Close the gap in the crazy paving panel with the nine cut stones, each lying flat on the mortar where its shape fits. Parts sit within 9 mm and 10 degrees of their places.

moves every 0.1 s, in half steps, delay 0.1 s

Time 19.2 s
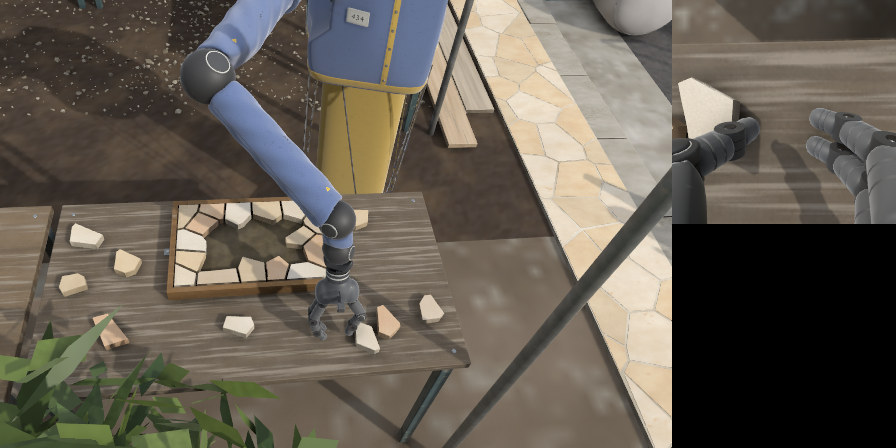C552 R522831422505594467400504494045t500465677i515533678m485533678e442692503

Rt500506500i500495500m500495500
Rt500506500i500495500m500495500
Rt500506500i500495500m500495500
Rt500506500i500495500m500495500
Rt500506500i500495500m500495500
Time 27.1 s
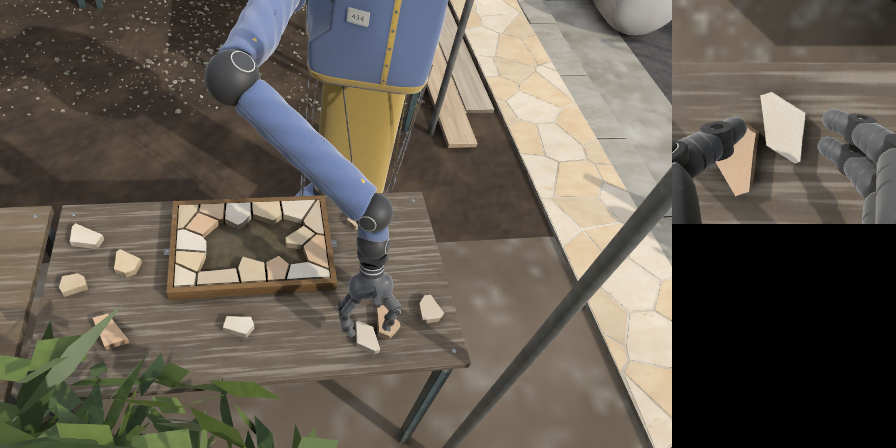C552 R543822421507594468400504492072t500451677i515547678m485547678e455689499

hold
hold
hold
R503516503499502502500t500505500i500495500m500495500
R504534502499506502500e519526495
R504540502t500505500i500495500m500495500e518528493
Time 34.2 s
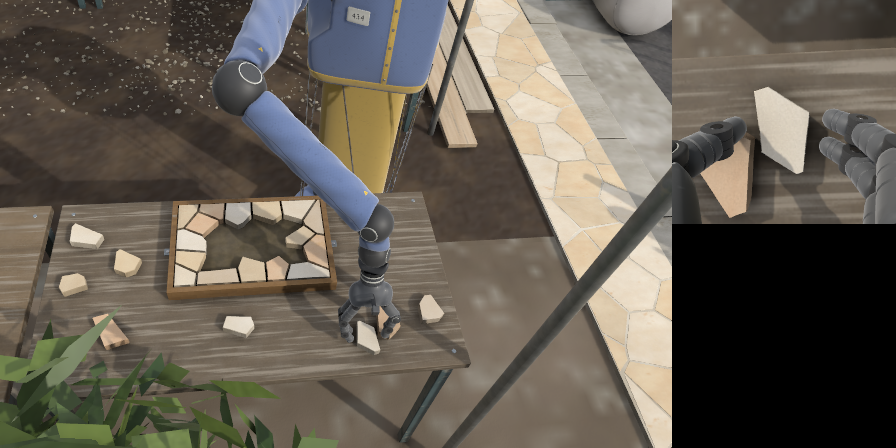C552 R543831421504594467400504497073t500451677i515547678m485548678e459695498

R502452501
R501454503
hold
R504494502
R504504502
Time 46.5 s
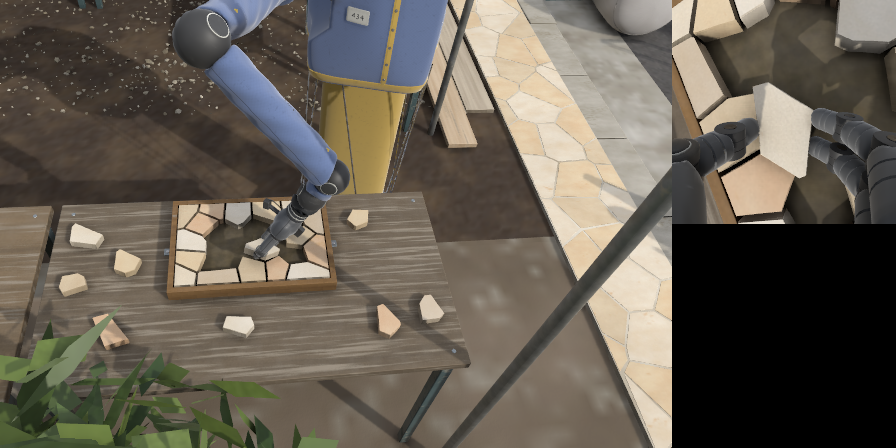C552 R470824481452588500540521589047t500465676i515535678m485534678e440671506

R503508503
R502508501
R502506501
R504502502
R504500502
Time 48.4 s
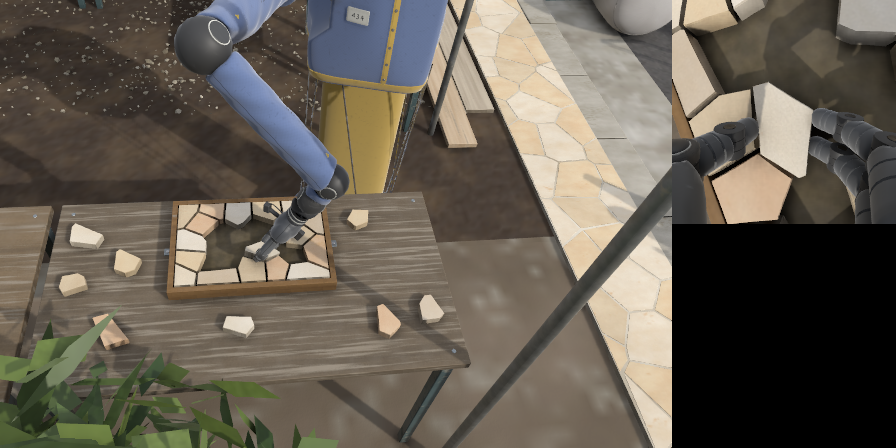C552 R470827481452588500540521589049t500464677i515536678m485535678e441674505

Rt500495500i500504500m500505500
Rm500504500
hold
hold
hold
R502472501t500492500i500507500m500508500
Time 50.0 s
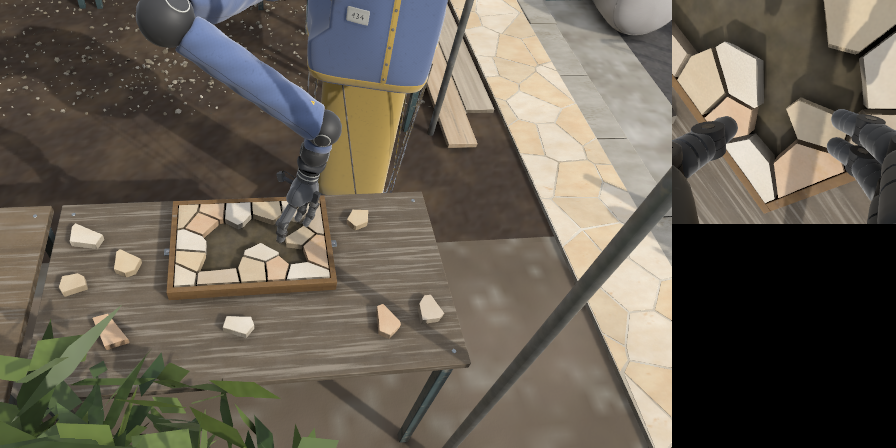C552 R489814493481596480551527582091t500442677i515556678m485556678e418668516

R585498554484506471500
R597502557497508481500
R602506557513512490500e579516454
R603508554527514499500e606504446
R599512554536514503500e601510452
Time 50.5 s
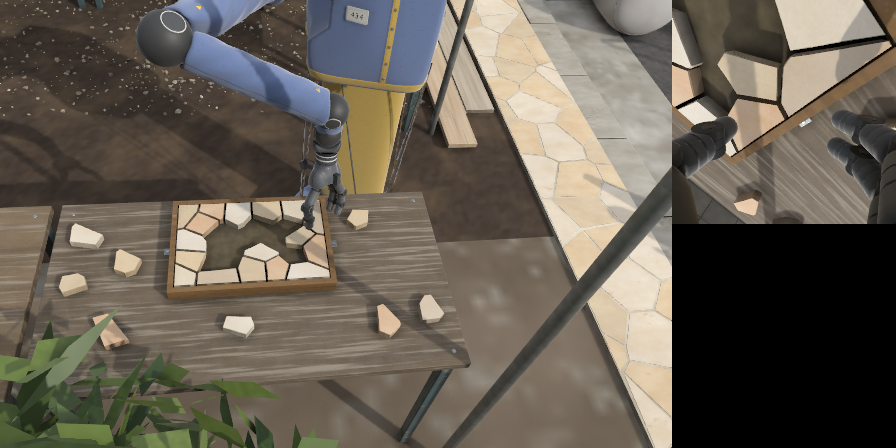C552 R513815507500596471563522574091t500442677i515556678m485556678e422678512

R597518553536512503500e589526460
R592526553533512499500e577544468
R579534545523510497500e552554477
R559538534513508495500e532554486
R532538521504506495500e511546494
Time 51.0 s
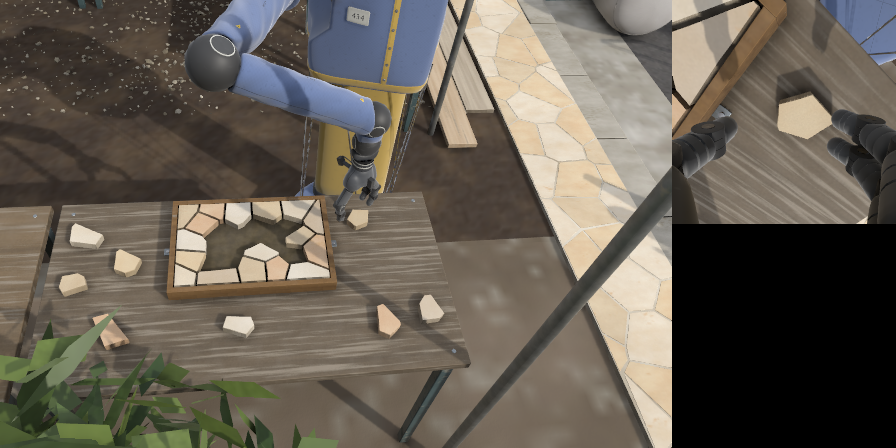C552 R537821521498600498571503570091t500442677i515556678m485556678e446685502

R515532511502502496500e501532498
R506516502e493520501
Re490510502
hold
R502498501
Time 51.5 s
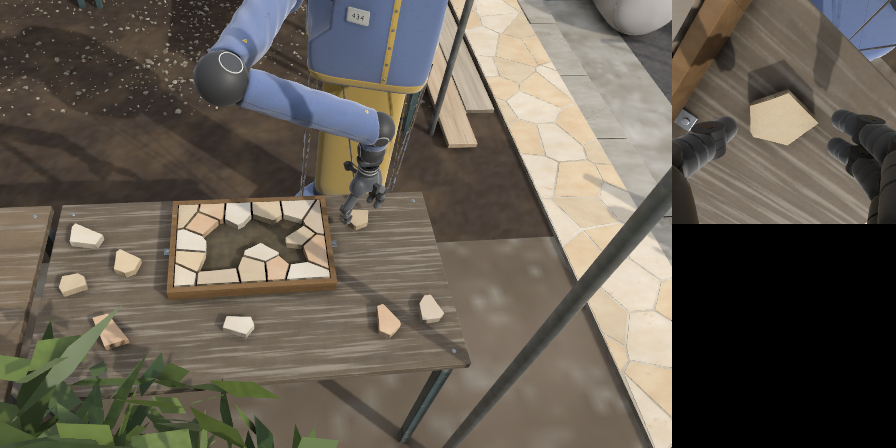C552 R541828523500600501573499568091t500442677i515556678m485556678e449692501

R502500501t500504500i500496500m500496500
R498512499t500505500i500495500m500495500
R497524497500502500500t500505500m500495500
R499528497t500505500i500495500m500495500
R500522500t500505500i500495500m500495500
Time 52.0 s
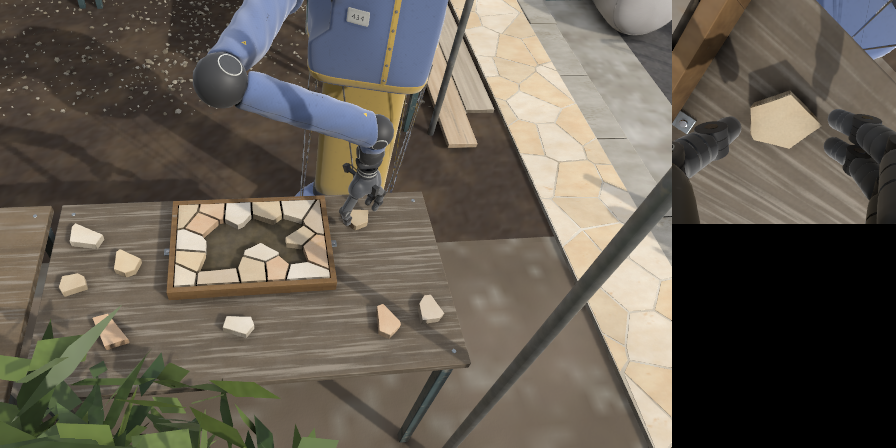C552 R540830523500600501573499568082t500447677i515552678m485552678e448694501

R501510503t500505500i500495500m500495500
R501504503t500505500i500495500m500495500
Rt500505500i500495500m500495500
Rt500505500i500495500m500495500
Rt500501500i500495500m500495500
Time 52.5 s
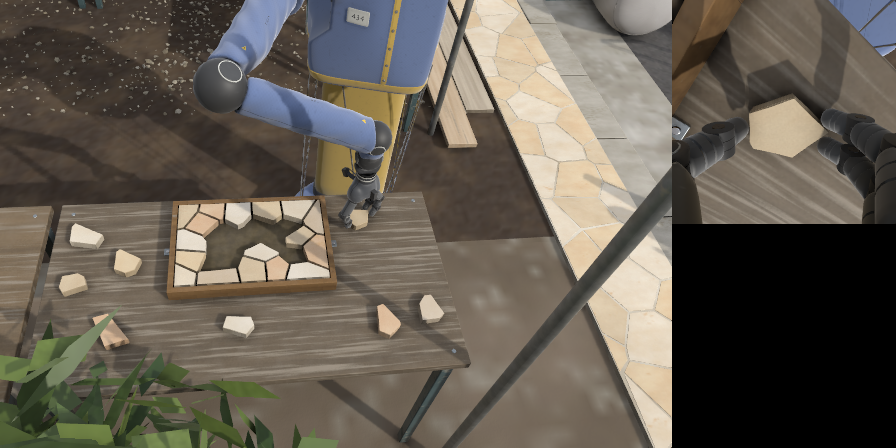C552 R540834523500600501573499568069t500453677i515546678m485546678e448697501

Rt500499500i500500499m500499500
Rt500508499i500495499m500495499
Rt500516497i500490498m500490498
Rt500522495i500485497m500485497
Ri500485498
Rt500521495i500483497m500484497
Rt500520496
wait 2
R500472500500502500500
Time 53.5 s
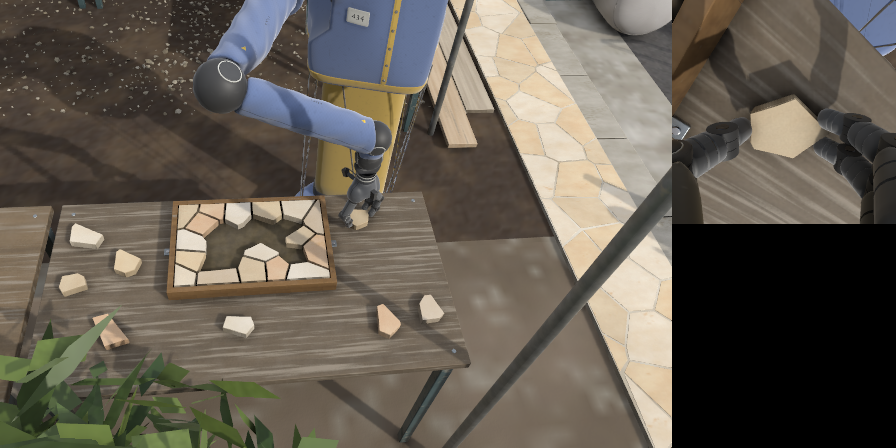C552 R540834523500600501573499568061t500458676i515542678m485542678e448697501

R493446495498506499500e480458506
R478434482498518499500e457444514
R463440471497528497500
R449454461498536495500
R447464457498538495500
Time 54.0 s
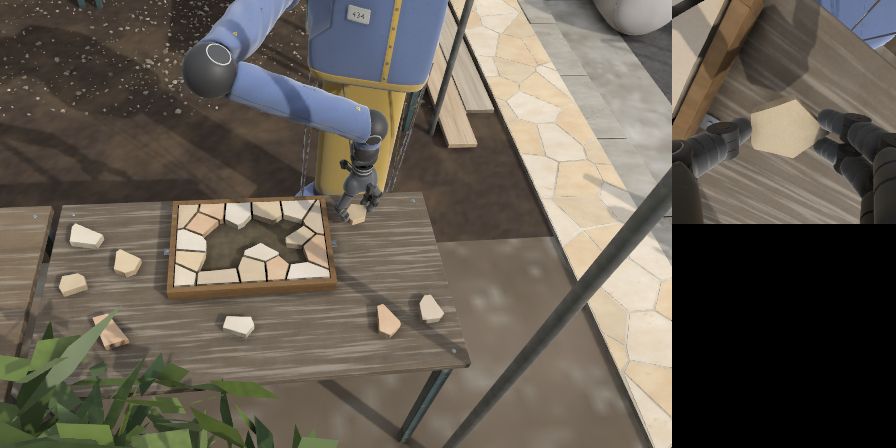C552 R536823519502600499581499559061t500458676i515542678m485542678e440688504

R447474457500538496500
R447478457501540494500
R447482457499540493500e423496543
R447484457498540495500e423494543
R448488460499538493500e431504544
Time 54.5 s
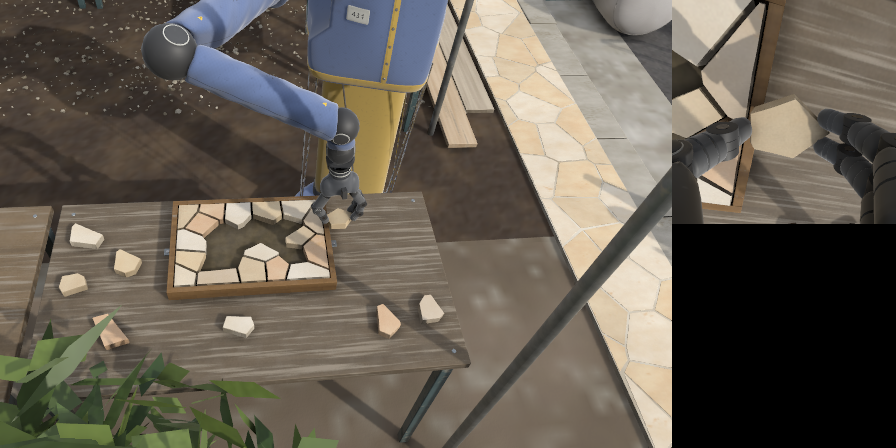C552 R521817507507600497596494527061t500458676i515542678m485542678e419685513

R447488457501538494500e428504545
R446492459501538494500e435508544
R447490457501540494500e434508546
R446498459501540492500e438516547
R447496457501540492500e441512546
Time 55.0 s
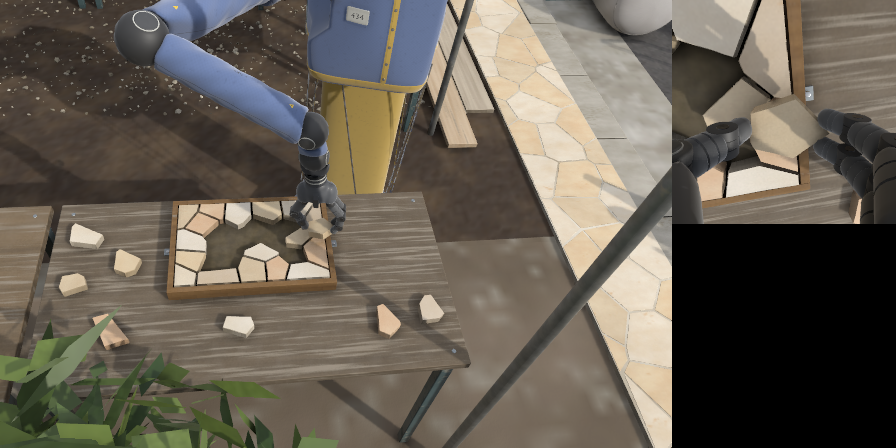C552 R507815496512599494599488492061t500458676i515542678m485542678e402686524

R447498457501538492500e449514543
R448502460501538494500e455516539
R456508466501532494500e464518532
R464506471501526494500
R478512482502518496500
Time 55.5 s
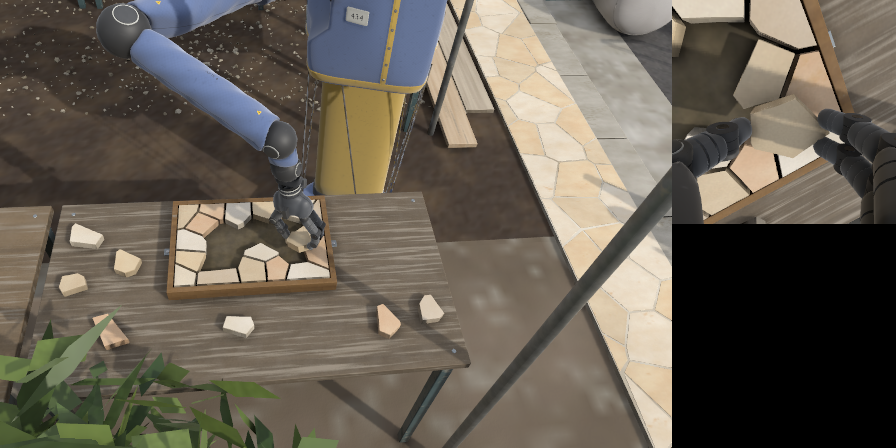C552 R493816485516598491590482459061t500458676i515542678m485542678e390689534

R487516490501510498500
R497510497
hold
hold
R503496503
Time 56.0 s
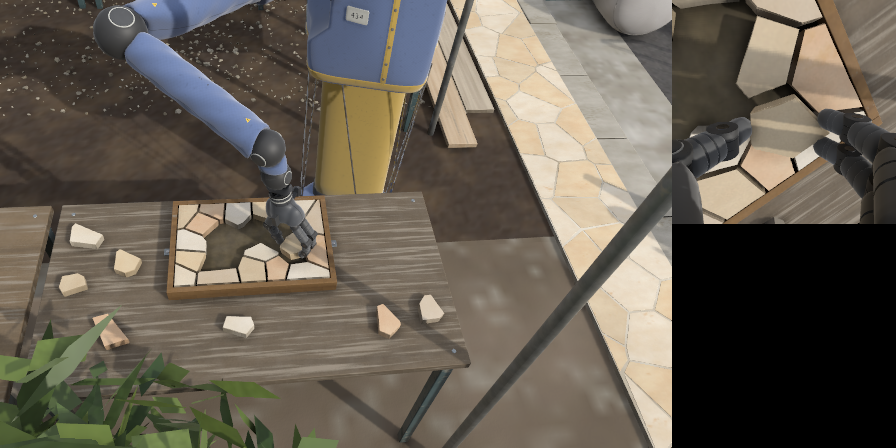C552 R490819482517598491585480452061t500458676i515542678m485542678e388692536

R503496503500502500500
hold
R502498501
R500502500501498498500
R499504502
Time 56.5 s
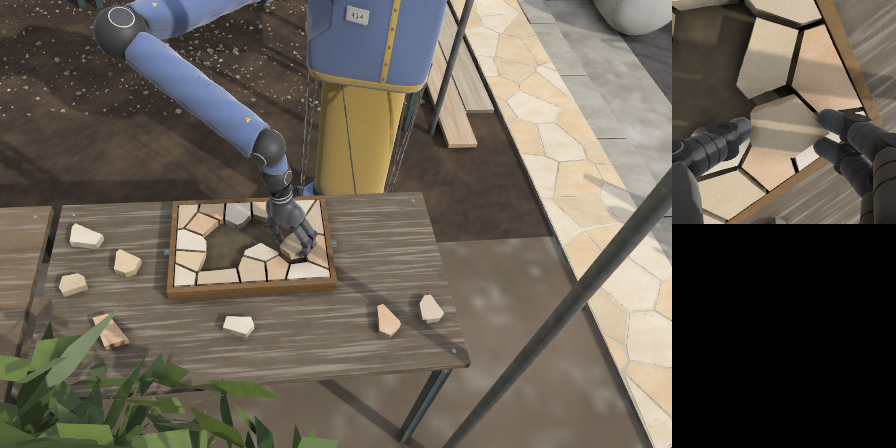C552 R490819482517598491585480451061t500458676i515542678m485542678e388692536

R501506503503500499500
R501506503
R502508501500500500500
R502508501
R503508503
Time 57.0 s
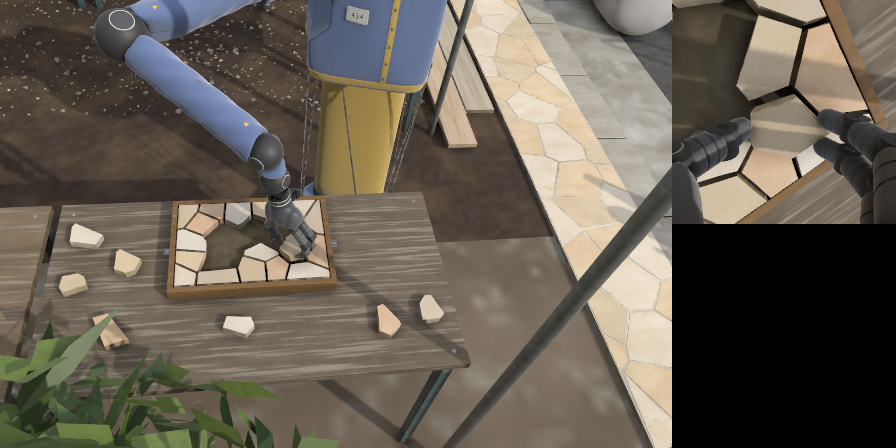C552 R489822482519598492585480451061t500458676i515542678m485542678e387694536

R503506503
R502508501
R502508501
R502508501
R502506501
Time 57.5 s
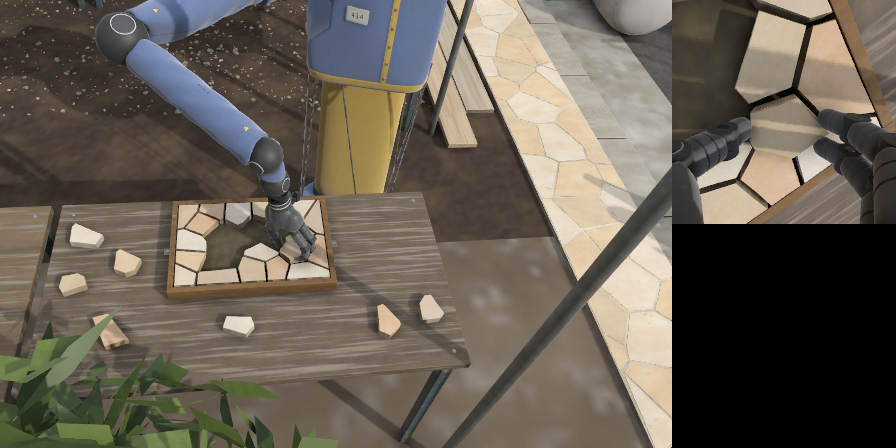C552 R489825482519598492585480451061t500458676i515542678m485542678e388696536

R502502501
R503500503
R503500503e499502497
R502502501e500502500
R502500501e500500500
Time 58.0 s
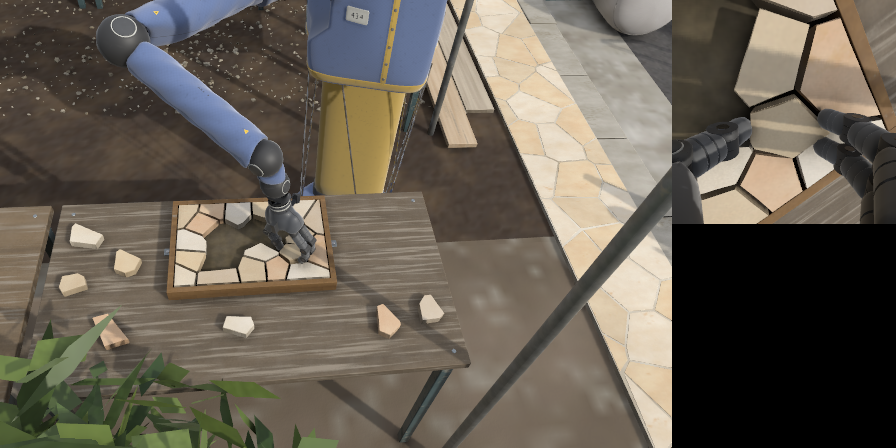C552 R489827482519598492585480451061t500458676i515542678m485542678e388697536

R502502501
R501502503
R501502503
R501496503
hold
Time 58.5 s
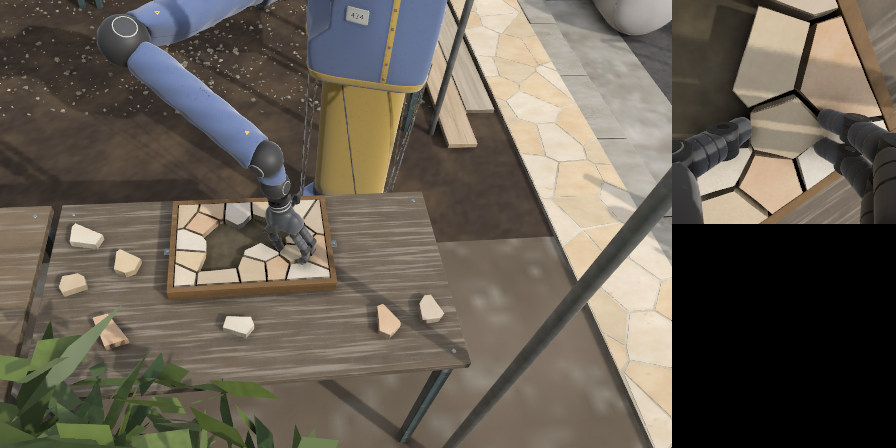C552 R490828482518598492585480451061t500458676i515542678m485542678e388697535

hold
hold
hold
hold
R502498501t500510498i500492499m500492499
Rt500499500i500499500m500499500
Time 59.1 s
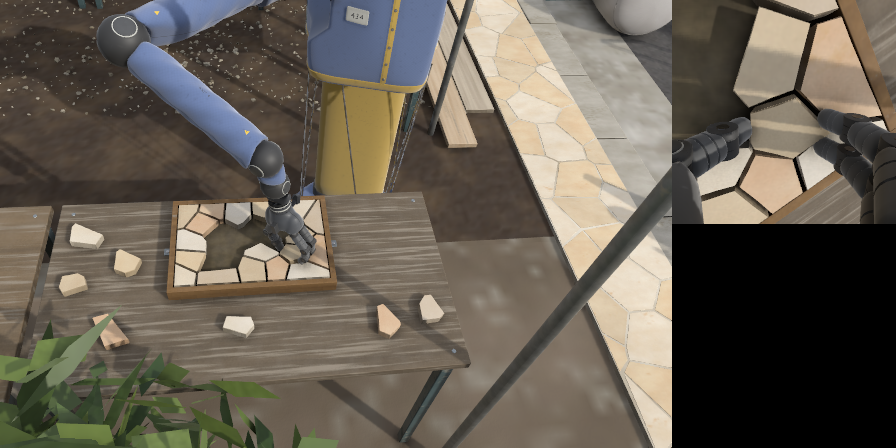C552 R489827482519598492585480451061t500458676i515542678m485542678e388697536

Rt500498500i500501500m500501500
R501498503t500498500i500503500m500503500
Rt500497500i500504500m500504500
Rt500497500i500504500m500504500
Rt500497500i500502500
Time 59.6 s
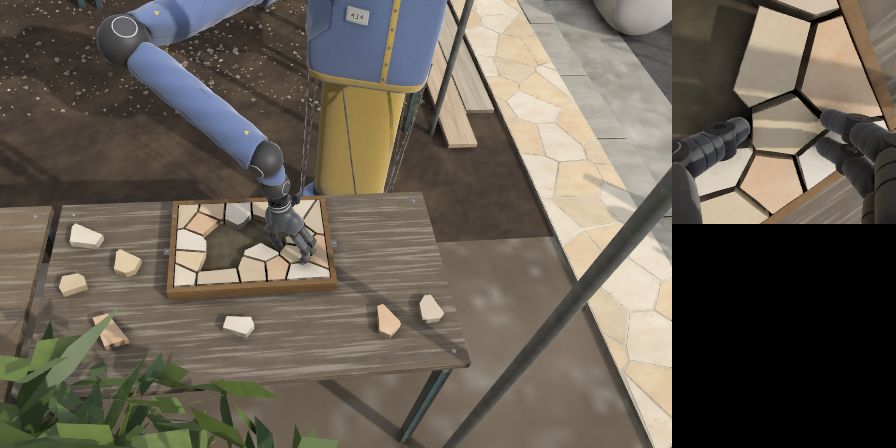C552 R489828482519598492585480451067t500454676i515545678m485545678e388697536

Rt500498500i500501500
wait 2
R502472501t500492500i500508500m500508500
R495450502t500484500i500516500m500516500
R466444498495504507500
R433458499491506511500t500491500i500509500e467466536
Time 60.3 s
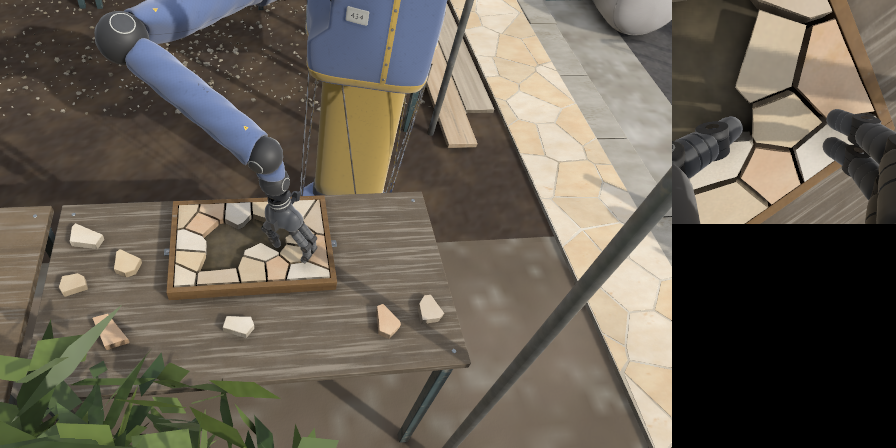C552 R489823482519598492585480451088t500444676i515554678m485555678e387694537

R411470499482508516500m500503500
R403478497476510520500
R402488499473510523500e457492553
R403490497471510522500e460494552
R399492497473510521500
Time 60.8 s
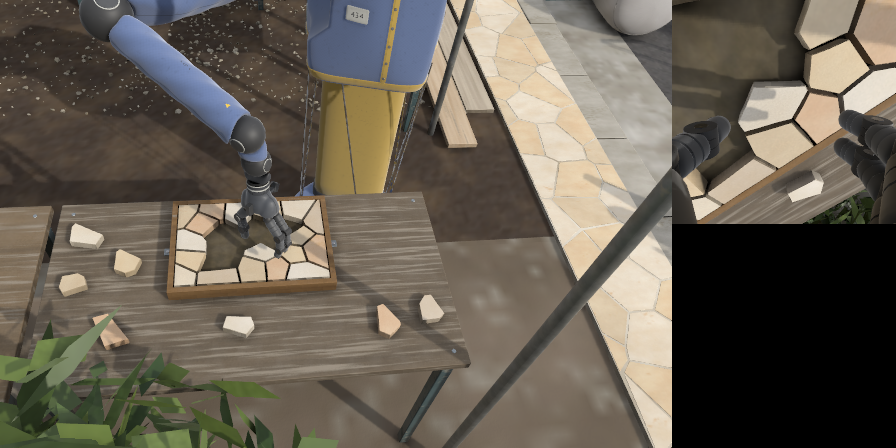C552 R466816481504597475584483448105t500435676i515563678m485563678e377688549

R397492497477510518500
R394496498485508515500e455508568
R393498495491508511500e458506567
R394496493497508507500e461504564
R396500494499508506500e466506564
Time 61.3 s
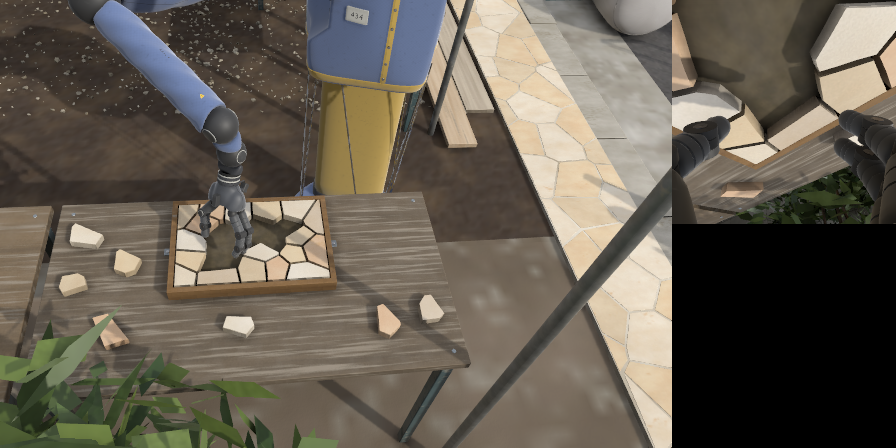C552 R439815479489591459582485444105t500435676i515563678m485563678e365688565

R394500493502508505500e470504559
R394500493503510503500e474500554
R394500493508510501500
R394504493514508502500
R395506491517508501500
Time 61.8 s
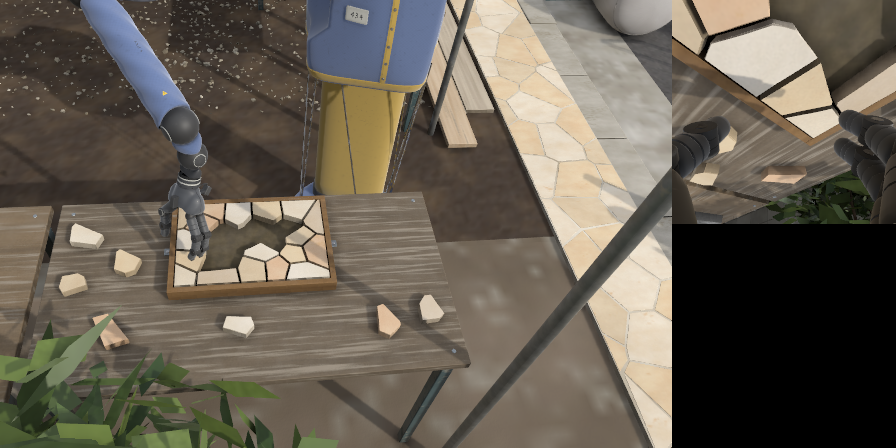C552 R413816477483591462578489439105t500435676i515563678m485563678e358688579

R395508491516510503500e500498500
R397512492515510505500e504500491
R401516492512508507500e506502487
R415522494506506507500e502508494
R435524498501506507500
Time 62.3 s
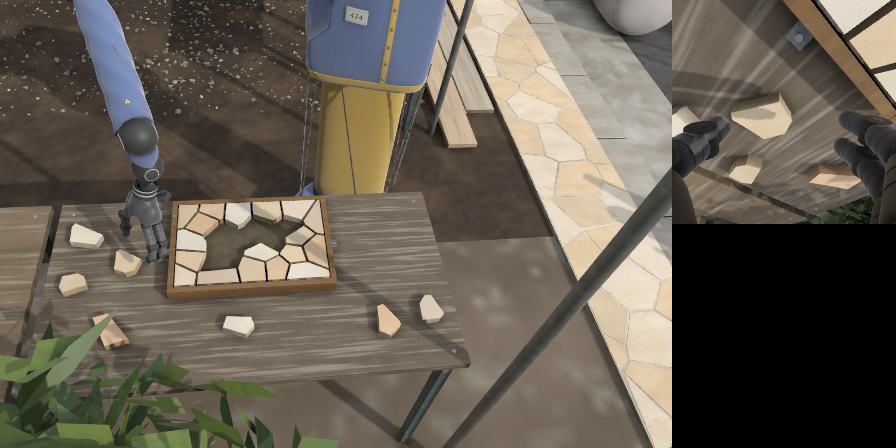C552 R382820474479595478573500432105t500435676i515563678m485563678e357688580

R461528500
R485524500
R499516502
hold
hold
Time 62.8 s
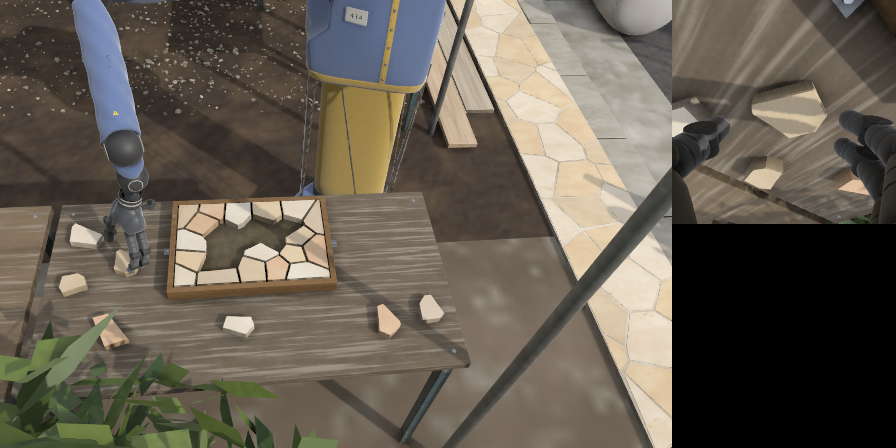C552 R372826474476595479571503430105t500435676i515563678m485563678e358691579

hold
hold
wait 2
R504494502
hold
hold
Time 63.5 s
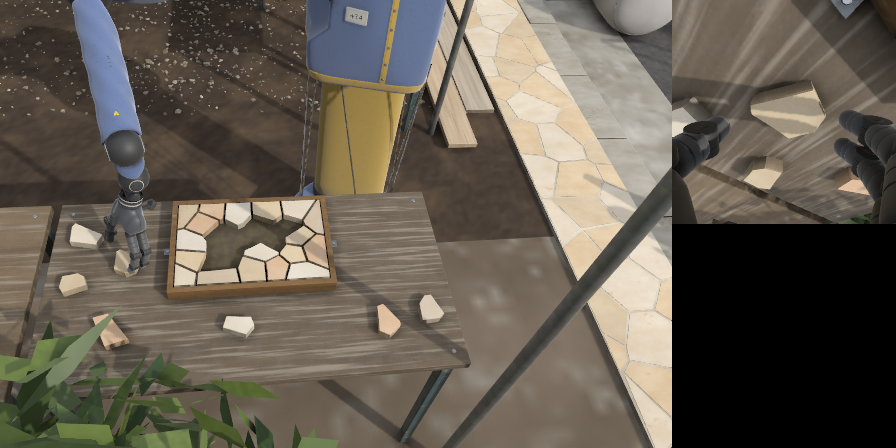C552 R373826474476595479571503430105t500435676i515563678m485563678e358691580

R502496501
hold
R502506501t500508500i500495500m500495500
R500524500500502500500
R501534498t500505500i500495500m500495500
R502532501i500495500m500495500
R504520502i500495500m500495500
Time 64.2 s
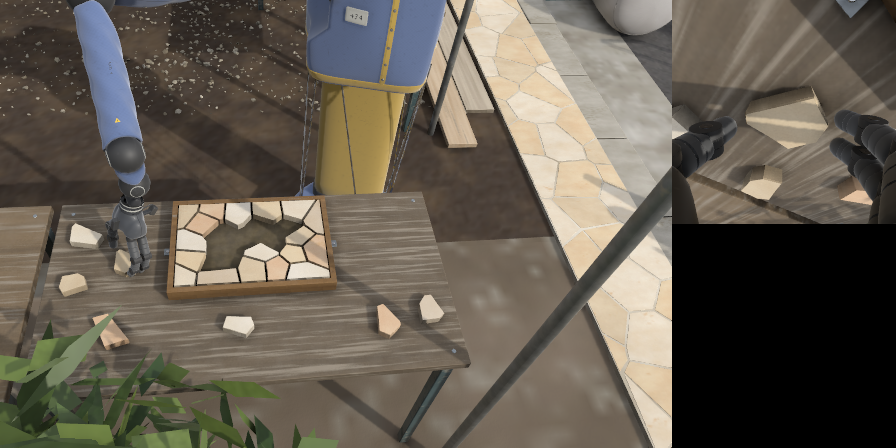C552 R372832473476595479570503429093t500442676i515558678m485558678e358693578

R503508503t500501500i500495500m500495500
R504500502t500503500i500495500m500495500
Rt500504500i500495500m500495500
Rt500504500i500495500m500495500
Rt500505500i500495500m500500501
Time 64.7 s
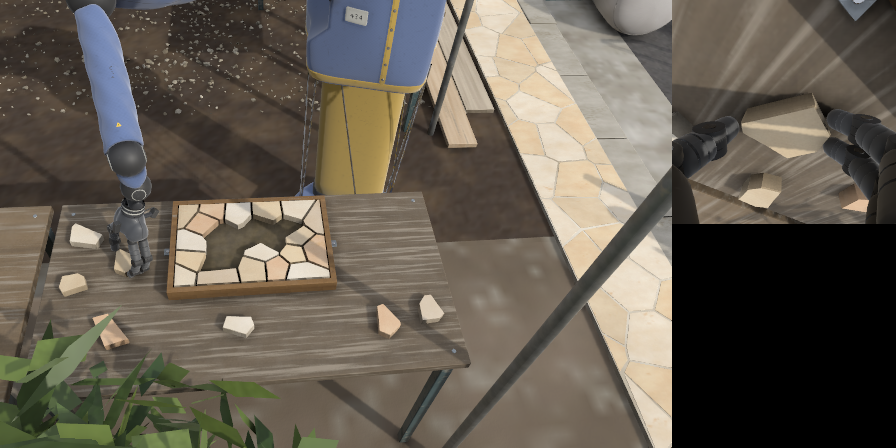C552 R373834473475595479570503429083t500445676i515551678m485551678e359695577

Rt500505500i500495500m500501500
Rt500500501i500495500
Rt500507500m500494500
Rt500515499i500489499m500488499
Rt500522497i500484498m500483498
hold
Rt500522496i500483497m500483498
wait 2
R504470502
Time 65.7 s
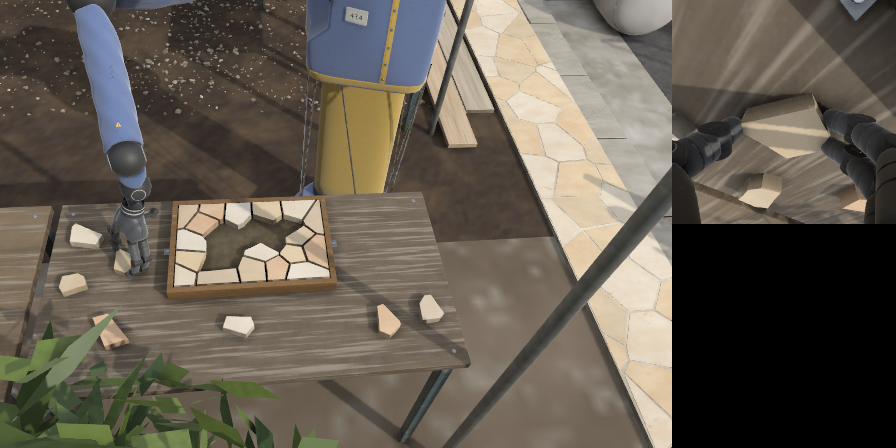C552 R373835473476595479570502429076t500449677i515547678m485549678e359695577

R507446503501494503500e497476501
R517440505506484502500
R528450510511474505500
R534462512513468506500e501500498
R537468510515464506500e502510496
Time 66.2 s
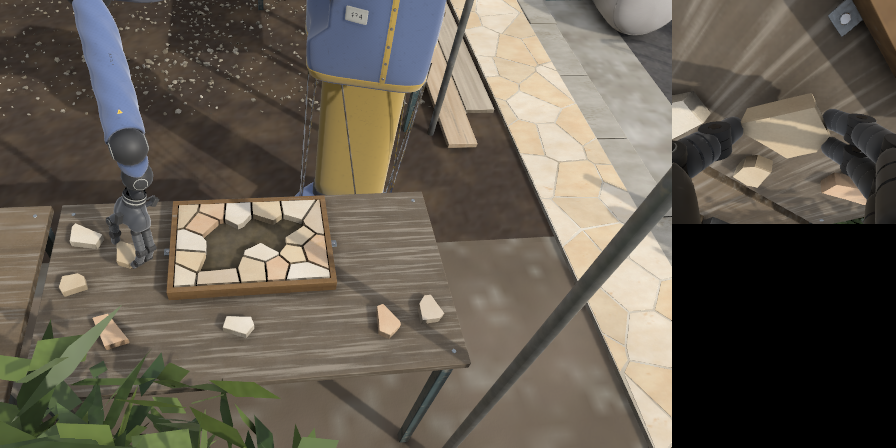C552 R376825474476595480577506437076t500449677i515547678m485550678e358689578

R536476511515462505500e504504491
R535476509514462504500e506492485
R538480512514464504500e508490482
R538482512514464504500e510488482
R539484510514464502500e511486481
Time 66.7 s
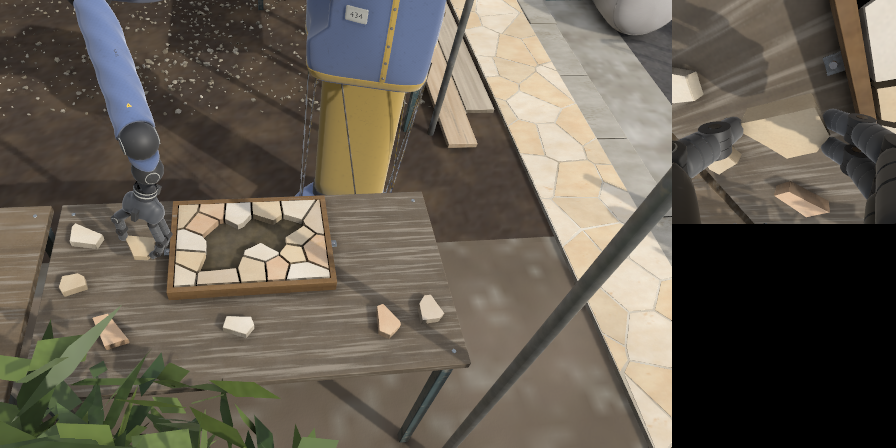C552 R386819477478596485594517470076t500449677i515547678m485550678e359688577

R536486511514462502500
R536482511513462501500
R536488513512464503500
R536486511513464501500
R539486510513462501500
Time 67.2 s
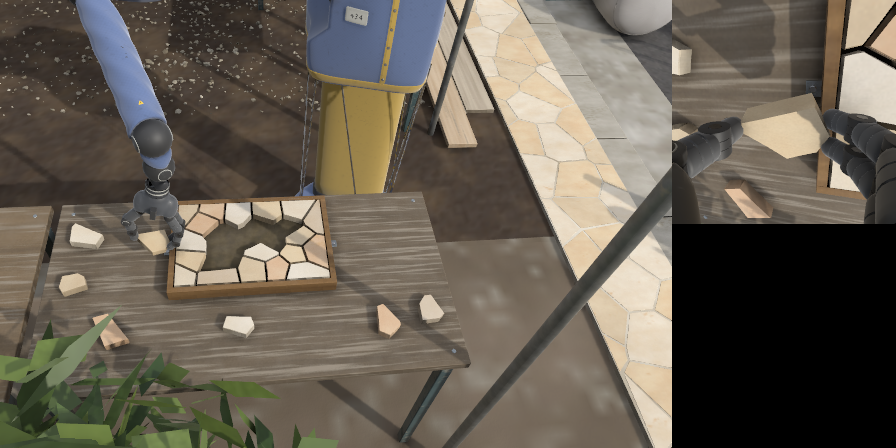C552 R394817480481597488598520502076t500449677i515547678m485550678e361685573

R537488510513462501500
R537488510511464500500e511490481
R536488511511464500500e510490482
R538488512511462500500e513486480
R538492512512462498500
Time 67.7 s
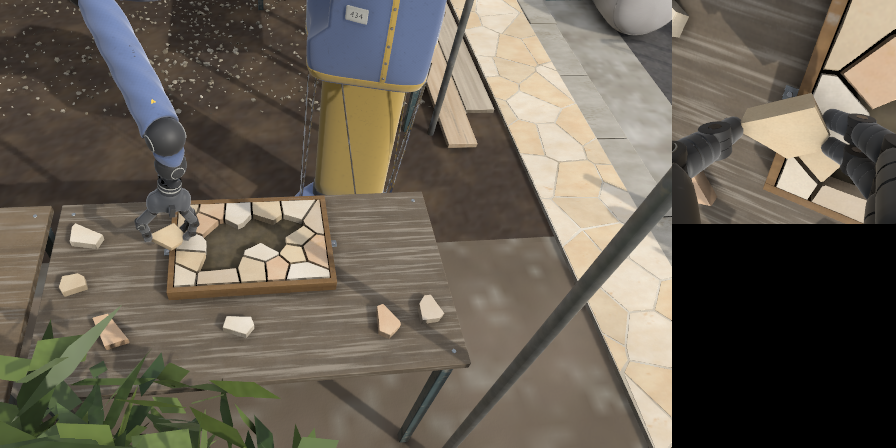C552 R404814483483598493590518540076t500449677i515547678m485550678e364682569

R536490511512464498500
R536490511512462498500
R538490512512462498500
R538490512510462498500
R537492510510464498500
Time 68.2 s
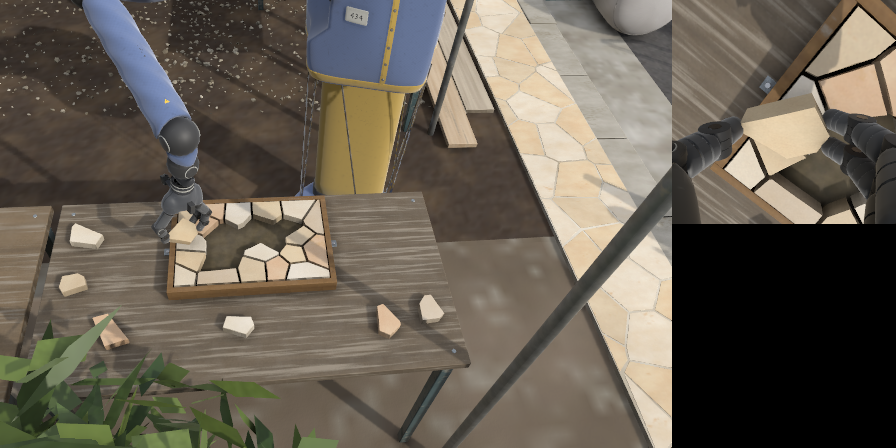C552 R413813485486599498570511570076t500449677i515547678m485550678e367679564

R536492511510464498500
R536492511510462498500e517490477
R536492511510462498500
R539492510511462496500
R538494512509462495500
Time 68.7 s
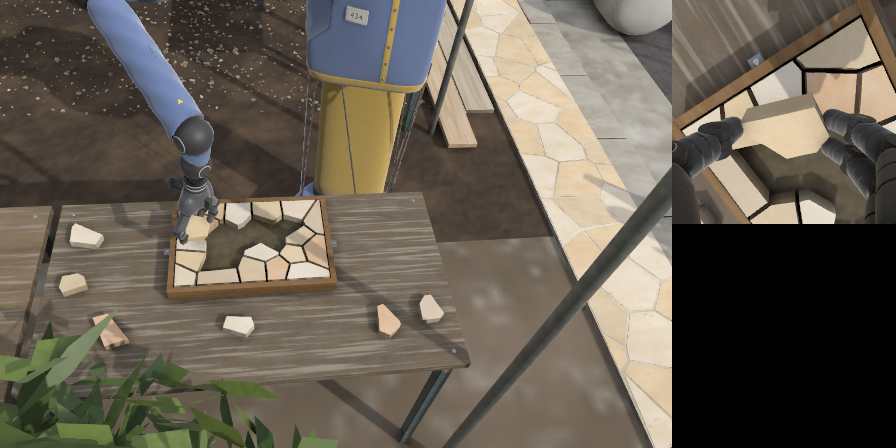C552 R421812488488599502546504589076t500449677i515547678m485550678e370677559

R536492511509462495500
R536492511509462495500
R537492510509462495500e515492480
R538494512509462495500e515492480
R538494512509462495500e515494480
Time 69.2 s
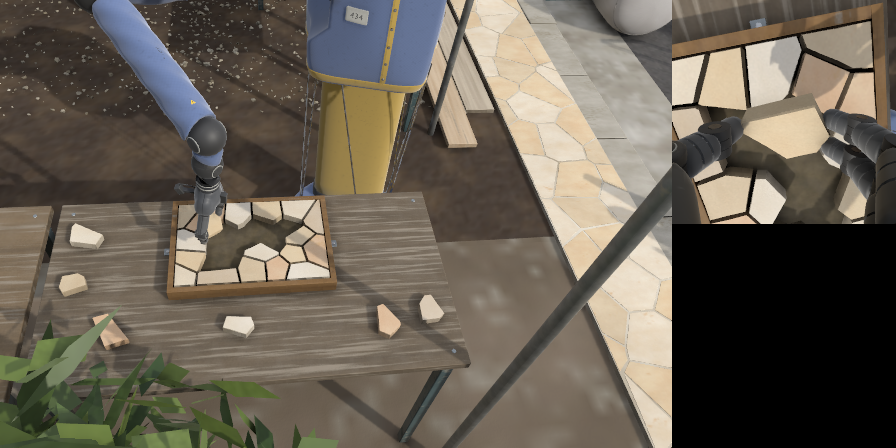C552 R432812491491599507509494599076t500449677i515547678m485550678e374675554

R536494511507462494500e514498482
R536494511508464492500e513496484
R536494511508462492500
R536496511508462492500
R536496511508462492500
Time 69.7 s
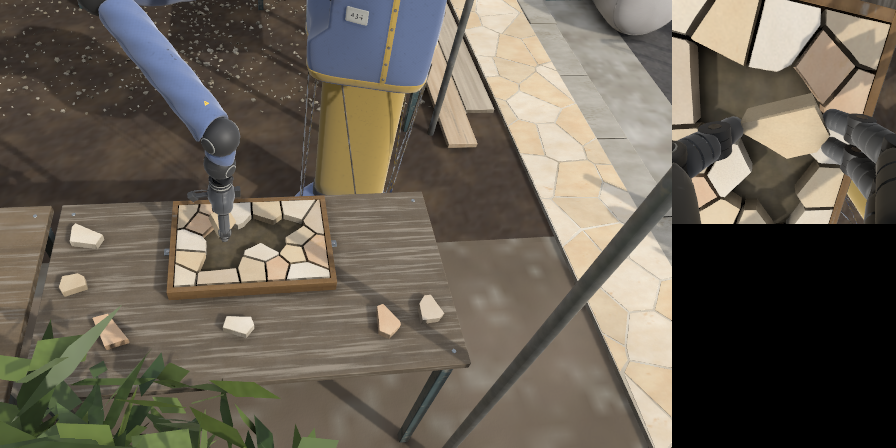C552 R441811493494599511474488596076t500449677i515547678m485550678e378673550

R536496511508464492500
R536494511506462492500
R536496511506462492500
R536496511506462492500e520496478
R537496510506464492500
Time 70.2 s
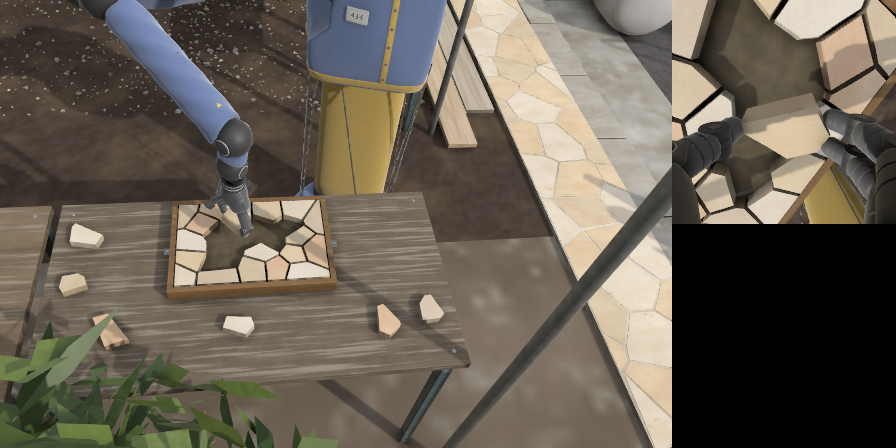C552 R450811496496599515442485580076t500449677i515547678m485550678e382673545

R537496510506464492500
R536498511506464492500
R536496511505462489500
R536496511505462489500
R536498511505462489500e519498482
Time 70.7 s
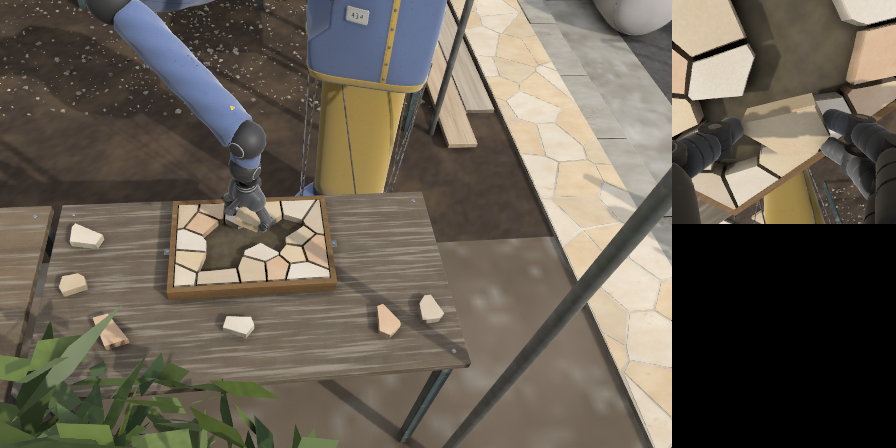C552 R459811499499598519418488556076t500449677i515547678m485550678e387672540

R538500512505462489500e525496478
R538498512505464489500e519502482
R536498511505464489500e519504482
R536498511505464489500e519502482
R536500511504464486500e518506484
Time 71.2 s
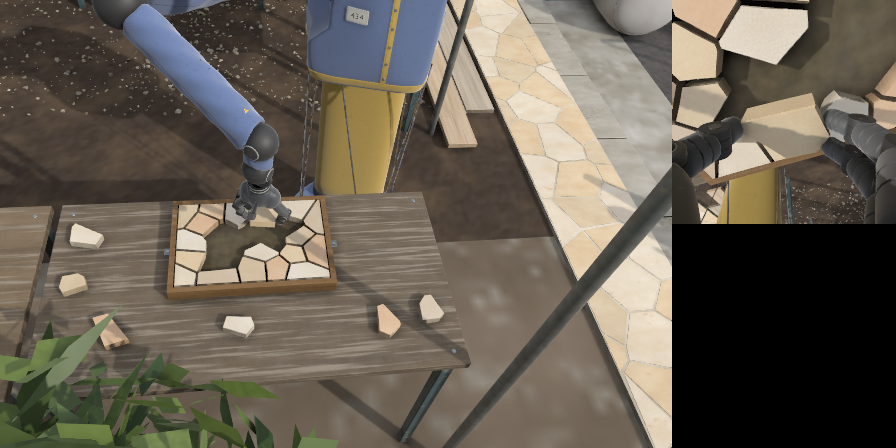C552 R468812501501597524403495524076t500449677i515547678m485550678e392671535

R539500510504462486500e505530489
R538502512504462486500e502540490
R536504513504464486500
R536502511504464486500
R536504511504464486500
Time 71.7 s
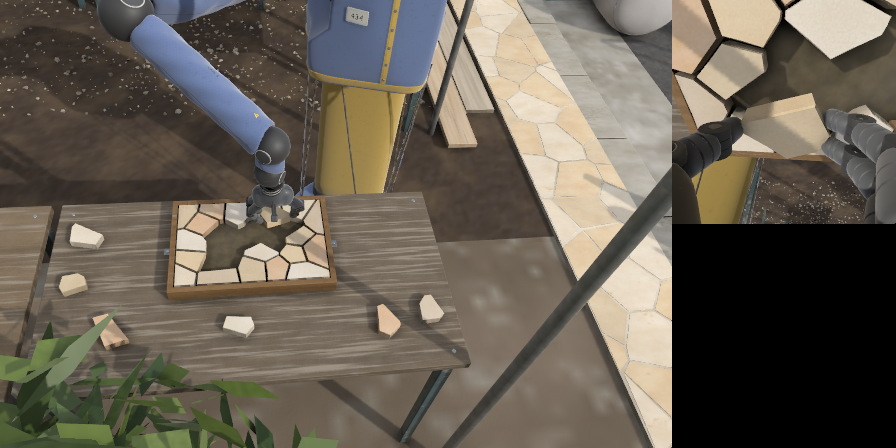C552 R477814504504596528401507491076t500449677i515547678m485550678e395675531

R537506510503464488500
R531508509501470487500
R526512509500476489500
R517518507501486494500
R509520504502492496500
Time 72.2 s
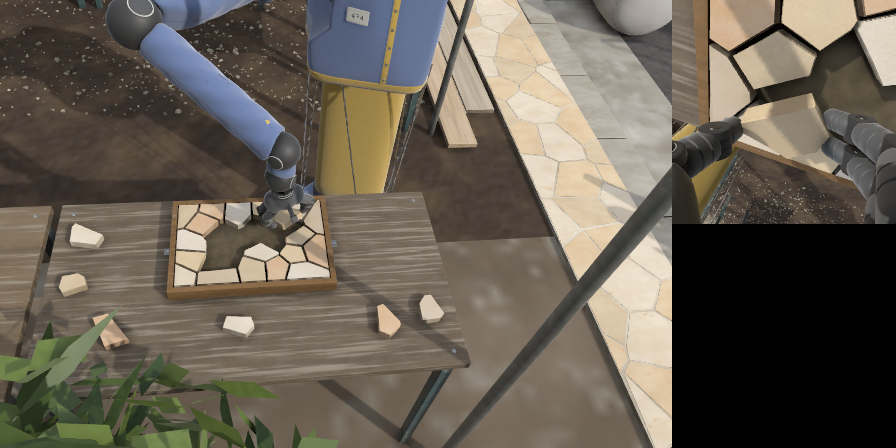C552 R485817506506595531408517465076t500449677i515547678m485550678e400678527

R504512502
R502502501
hold
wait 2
R500500500499502502500
R498504499499504502500
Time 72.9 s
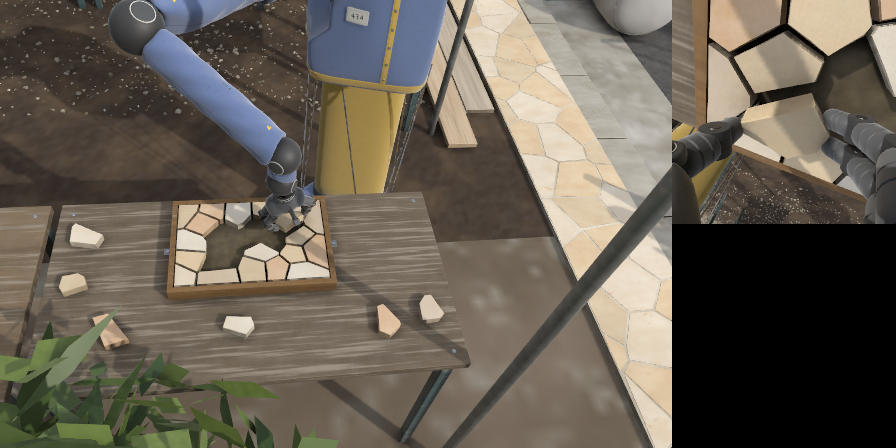C552 R486820507506595532409519463076t500449677i515547678m485550678e401680525

R500506500
R502506501
R503508503
R503508503
R502508501
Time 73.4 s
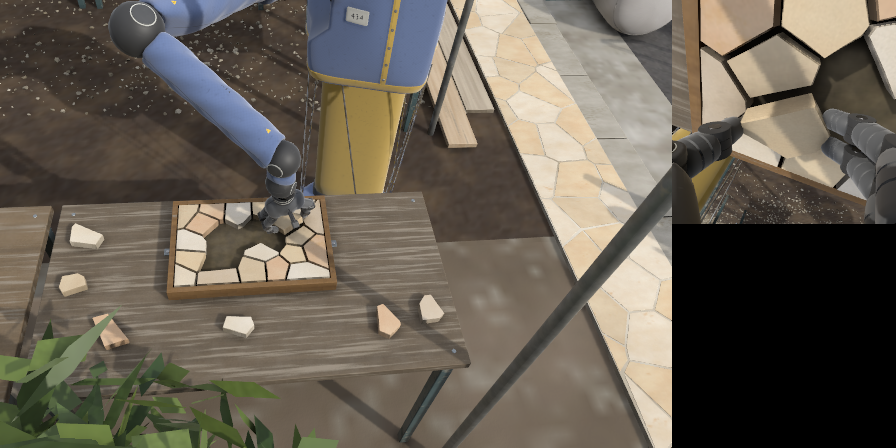C552 R485822506506595532408518465076t500449677i515547678m485550678e401682525

R502506501
R502506501
R502506501
R502506501
R502506501
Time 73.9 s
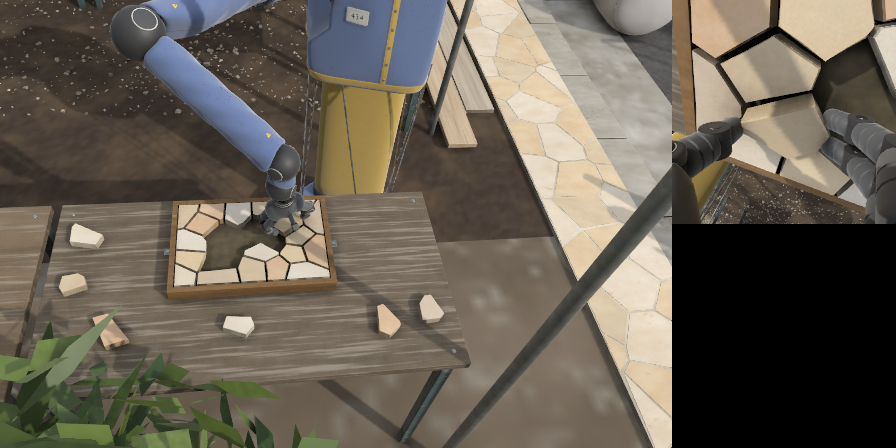C552 R485825506506595532408518464076t500449677i515547678m485550678e402684525

R502504501
R501502503
R503500503
R504502502
R502502501
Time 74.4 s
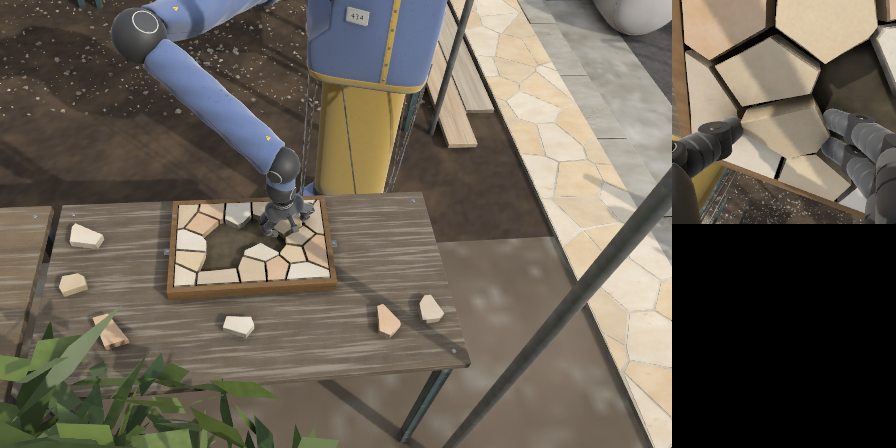C552 R485827506506595532408518464076t500449677i515547678m485550678e402685524

R502502501
R501500503e503496497
R501500503e503502499
R502496501e499510502
Re494510504
